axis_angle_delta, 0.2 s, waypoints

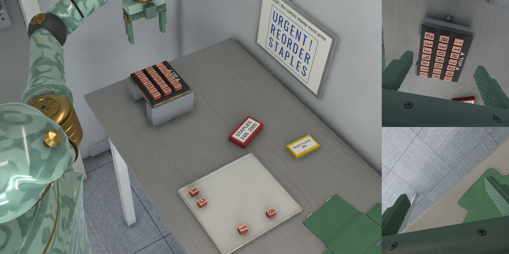R 467 -227 262, 0 0 -100, 0 100 0, 110. L 219 721 237, 1 0 -100, 85 53 1, 90. Base. Camera 365 -373 1066, -1 66 -75, 100 2 0

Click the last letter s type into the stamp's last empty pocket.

done
